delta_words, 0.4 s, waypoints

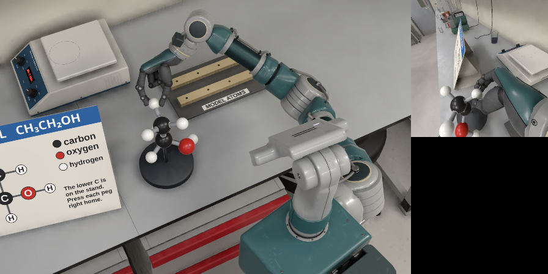R -148 1308 994, -6 75 -66, -96 14 25, 21, tips 14 28 124, 24 64 126, 6 64 125, -10 43 56, -22 42 51. Camera 1528, -1 83 56, 100 1 0

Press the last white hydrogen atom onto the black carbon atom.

R right 6 down 6 near 14 ccw 1 close 16t505532487i496480492m499486494r500500500l500500500
